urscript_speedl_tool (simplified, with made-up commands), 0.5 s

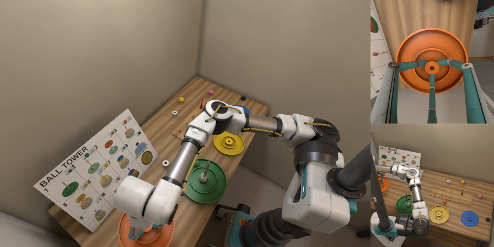R -96 741 154, 0 100 0, 39 0 -92, 33, tips 0 -22 198, 19 11 199, -22 12 199. Base. Camera 862, 4 76 65, 100 -5 0

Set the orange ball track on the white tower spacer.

speedl(in_tool([0.179, -0.068, -0.114, 0.00, -0.01, 0.00]), a=5)
rq_move(228)
set_thumb([0.000, 0.000, 0.000])
set_index([0.000, 0.000, 0.000])
set_middle([0.002, 0.000, 0.000])
set_base([0.000, 0.000, 0.000])
